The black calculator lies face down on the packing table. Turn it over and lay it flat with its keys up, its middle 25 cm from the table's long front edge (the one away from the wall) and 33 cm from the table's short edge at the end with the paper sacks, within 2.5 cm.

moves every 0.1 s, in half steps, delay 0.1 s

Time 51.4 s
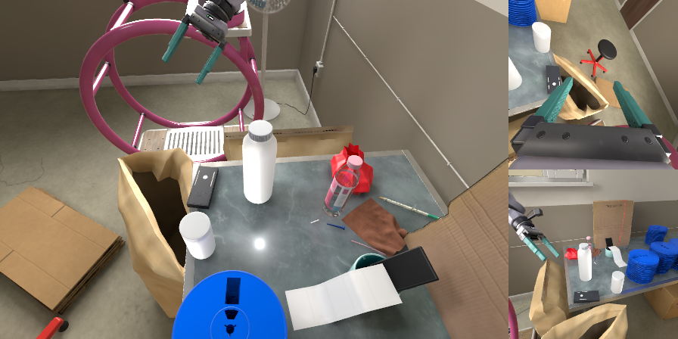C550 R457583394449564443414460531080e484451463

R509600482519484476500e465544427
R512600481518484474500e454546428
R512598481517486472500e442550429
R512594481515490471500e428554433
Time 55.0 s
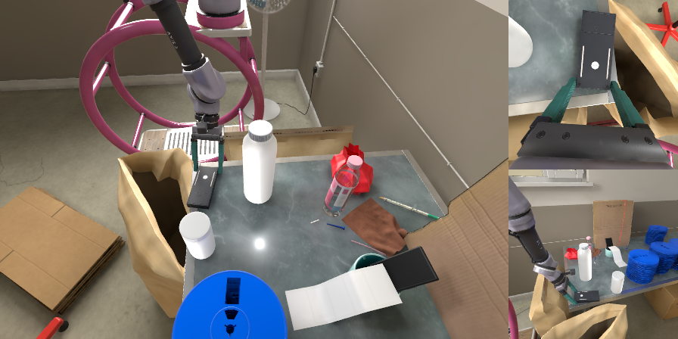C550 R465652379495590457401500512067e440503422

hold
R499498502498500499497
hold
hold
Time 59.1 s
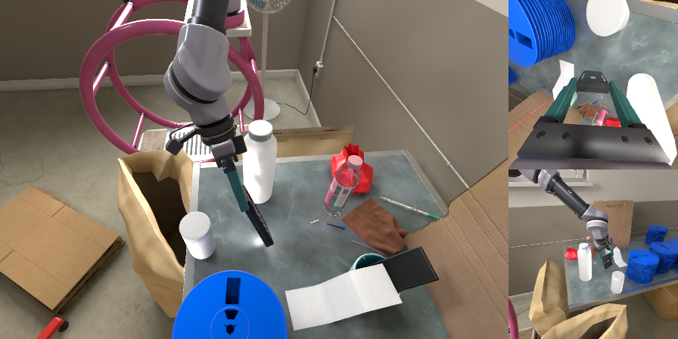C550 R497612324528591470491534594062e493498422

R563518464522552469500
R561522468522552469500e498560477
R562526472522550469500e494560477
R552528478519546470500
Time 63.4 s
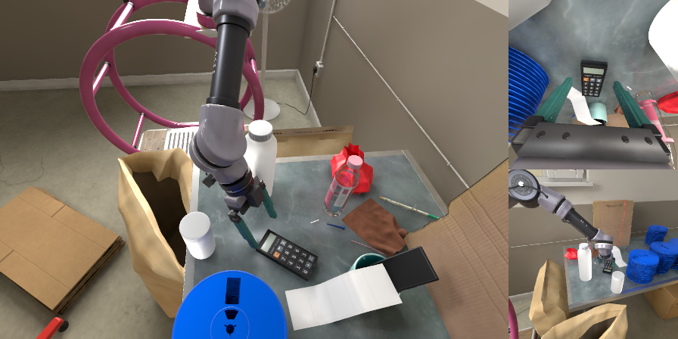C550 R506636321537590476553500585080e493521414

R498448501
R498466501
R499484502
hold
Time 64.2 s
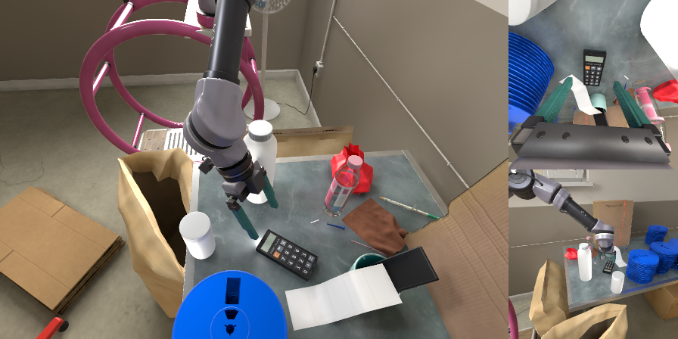C550 R506626321537590477553500585080e494514416

hold
hold
hold
hold
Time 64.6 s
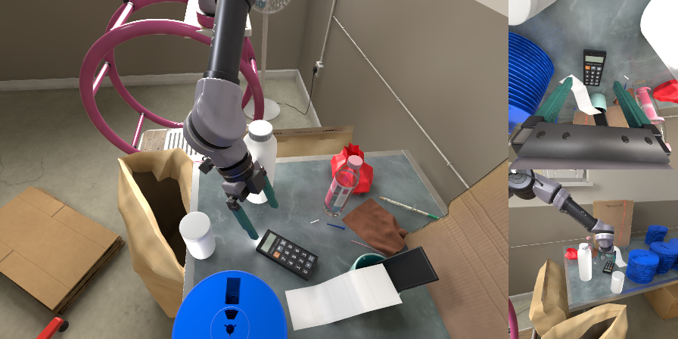C550 R506626321537590477553500585080e494514416

done
